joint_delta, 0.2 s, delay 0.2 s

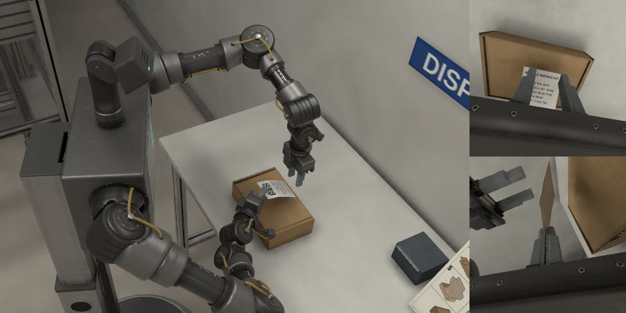R joints 57 19 -115 108 39 -26 -36, 456 110 1043, 50 86 -13, -16 -6 -99, 0. L joints 100 16 -116 89 -67 10 4, 563 150 1055, 2 1 -100, 36 -93 0, 36. Torso joints 882. Base. Camera 223 -930 2260, 9 70 -71, 99 -10 4

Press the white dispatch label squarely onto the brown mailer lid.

R471499496441503553509501 L482498497504508481507497 B500500500
